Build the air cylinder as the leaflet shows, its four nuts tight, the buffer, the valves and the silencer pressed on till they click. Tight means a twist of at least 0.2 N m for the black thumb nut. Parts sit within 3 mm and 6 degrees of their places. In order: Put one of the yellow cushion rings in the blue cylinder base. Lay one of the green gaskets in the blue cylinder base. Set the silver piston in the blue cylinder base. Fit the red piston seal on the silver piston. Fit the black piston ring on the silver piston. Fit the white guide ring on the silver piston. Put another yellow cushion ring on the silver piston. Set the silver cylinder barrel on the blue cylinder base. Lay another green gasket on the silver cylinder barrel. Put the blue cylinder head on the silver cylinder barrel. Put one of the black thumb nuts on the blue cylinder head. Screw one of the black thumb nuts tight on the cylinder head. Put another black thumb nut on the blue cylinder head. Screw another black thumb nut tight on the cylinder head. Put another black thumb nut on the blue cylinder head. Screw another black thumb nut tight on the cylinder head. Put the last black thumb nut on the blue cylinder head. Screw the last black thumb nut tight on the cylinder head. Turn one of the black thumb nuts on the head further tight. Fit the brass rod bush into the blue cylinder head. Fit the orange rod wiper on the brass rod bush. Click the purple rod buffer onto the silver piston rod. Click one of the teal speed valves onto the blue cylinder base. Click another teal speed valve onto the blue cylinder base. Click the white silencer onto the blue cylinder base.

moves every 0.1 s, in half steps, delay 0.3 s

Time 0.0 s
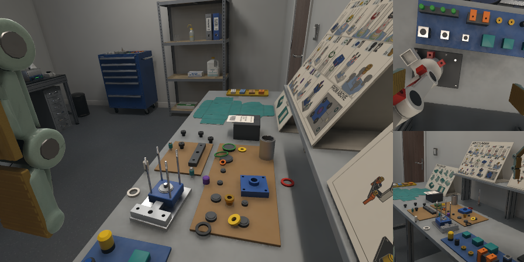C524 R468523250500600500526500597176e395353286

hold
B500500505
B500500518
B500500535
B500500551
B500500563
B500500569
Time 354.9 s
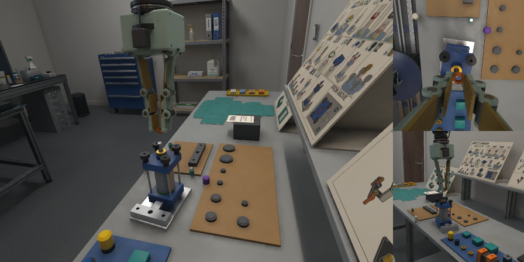C524 R472550377496599484593498464021e395387356

hold
hold
hold
R501510497
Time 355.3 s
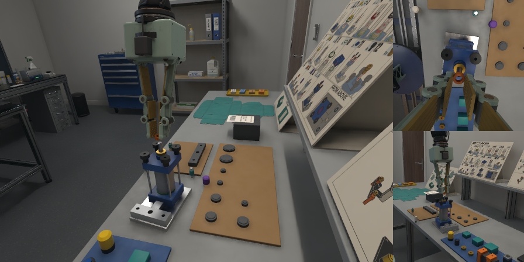C524 R471554376493598480593499463021e399389359

R501522497501500497500
R501534497
R500536500
R500534500
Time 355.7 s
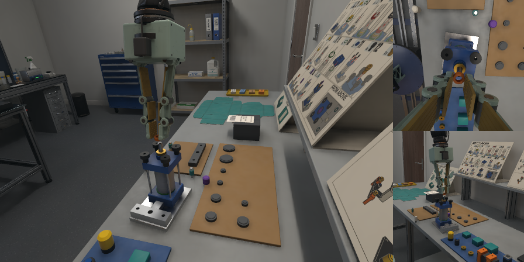C524 R471554376493598480593499463021e399389359

R499528498
R499514498
hold
hold
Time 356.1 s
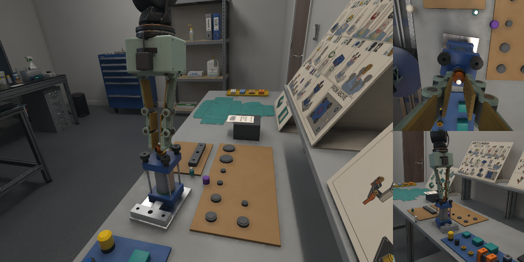C524 R471562376494598480593498463021e403392361

R500502500500500500515
R500502500500500500509
hold
hold
hold
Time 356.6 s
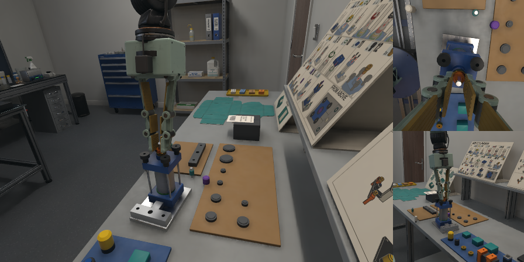C524 R471563376495598480593498463021e403392361

R500500500
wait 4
R500482500
R500464500
R501442502502504499500
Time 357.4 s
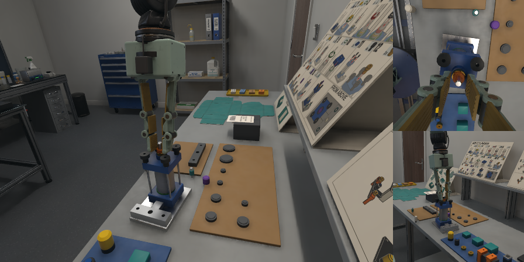C524 R471563376495598480593498463030e404392361

R506436504502508499500
R519452509504514500500
R539476520505518498507
R564504530505522498500
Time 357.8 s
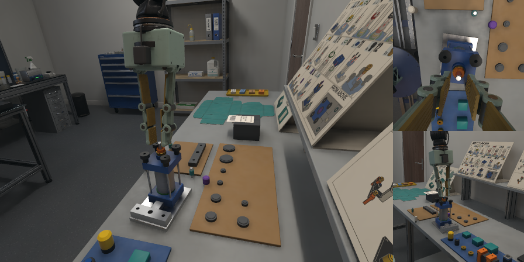C524 R472557376495598481593497463030e399390359

R577516540507524497500
R576526538506524495500
R562536531508524494500
R546558525507524492500
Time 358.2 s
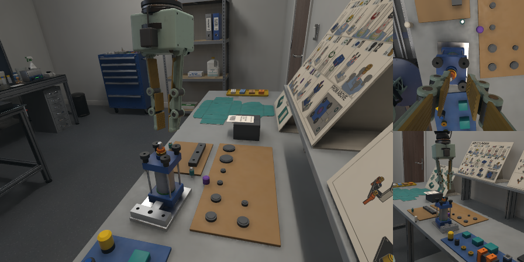C524 R477550378495599484588497453032e400390358

R541582519509526491500
R537596519509526491500
R534598517511526491500
R526594514511526491500
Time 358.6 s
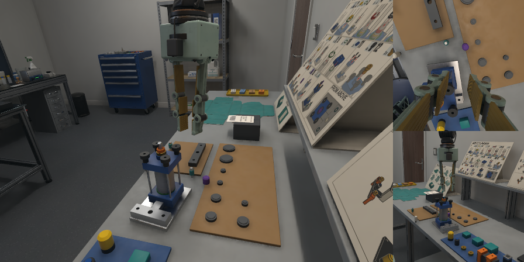C524 R492557386494599490577498437037e412398361

R518584510509524491500
R511560504507516492500
R503540501504510494500
R499516498
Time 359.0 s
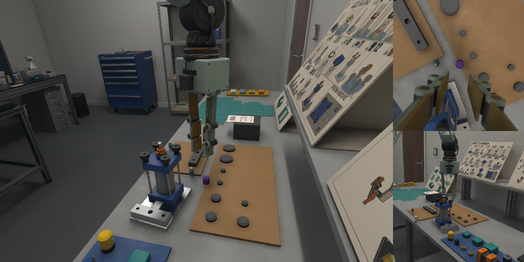C524 R499577390496600496564500423037e424408364

hold
hold
hold
R500518500
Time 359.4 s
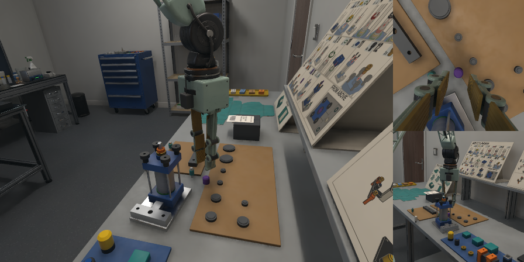C524 R500586391499600499557500418037e429412365

R500538500
R501560502
R499566503502500499500
R498554501
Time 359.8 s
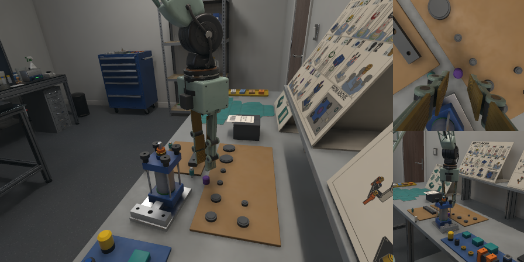C524 R500587391500600500557500418037e429412365

R499536498
R500514500
hold
hold
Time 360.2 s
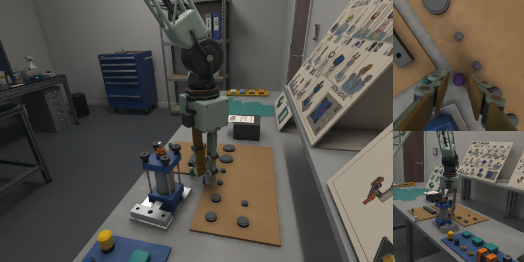C524 R500600391499600500557500418037e435420367

R500498500500500500475
hold
hold
hold
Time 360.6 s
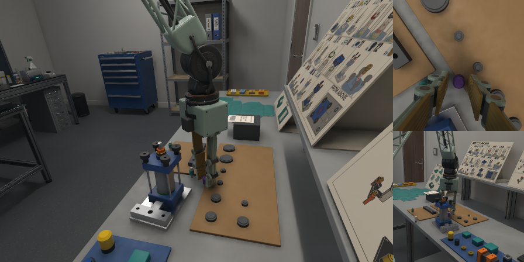C524 R500601391500600500557500418037e436420367

hold
hold
R500498500
R500486500
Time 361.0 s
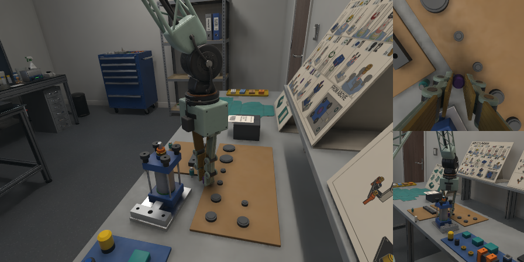C524 R500601391500600500557500418021e436420367

R500472500
R500466500
R502474499
R502486499
R500494500
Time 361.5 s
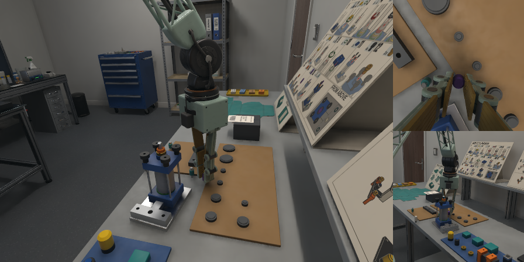C524 R500598391500600500557500418021e435419367

hold
hold
R500484500
R497464499
R491434495500498500500
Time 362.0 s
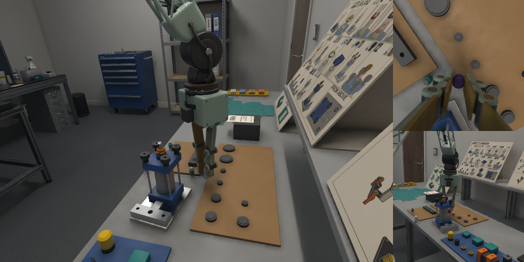C524 R500595391500600500557500418021e433417366

R483414492500496500500
R475400487
R474398486499498503500
R474402486499496503500
